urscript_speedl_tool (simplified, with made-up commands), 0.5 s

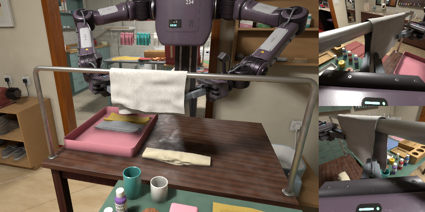R -134 223 705, 66 22 -72, -74 0 -67, 2. L 82 209 650, -92 21 -34, -35 1 94, 9. Base. Camera 510, 0 35 94, 100 0 0

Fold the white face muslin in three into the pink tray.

right: speedl(in_tool([0.000, 0.000, 0.000, 0.00, 0.00, 0.00]), a=5)
right: rq_move(255)
left: speedl(in_tool([0.000, 0.000, 0.000, 0.00, 0.00, 0.00]), a=5)
left: rq_move(233)
set_base([0.000, 0.000, 0.000])
